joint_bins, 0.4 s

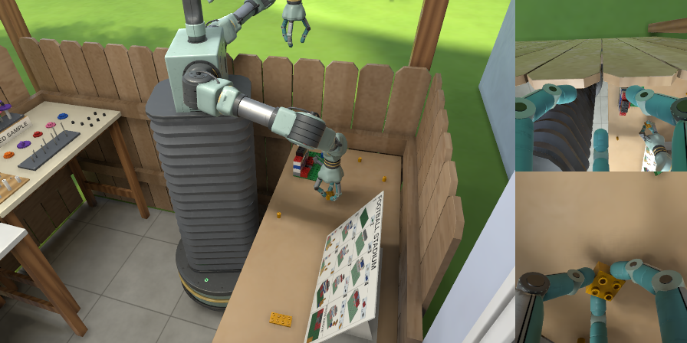R joints 84 33 -126 91 -114 59 -135, 486 -219 43, 0 0 -100, 100 5 0, 25, tips 0 -16 143, 21 8 145, -21 8 145. L joints 110 54 -75 117 -122 146 21, 381 270 477, -1 0 -100, 99 17 -1, 60, tips 0 38 146, 33 -19 147, -33 -19 147. Torso joints 483. Base. Camera 247 -1236 1014, -3 77 -64, 100 -1 -5

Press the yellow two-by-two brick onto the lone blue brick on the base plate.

127 87 142 119 124 148 184 18 128 128 128 128 128 128 129 128 128 128 128 128 128 128 128 128 107 128 128 128 128 128 128 128 128 128 128 128 128 128
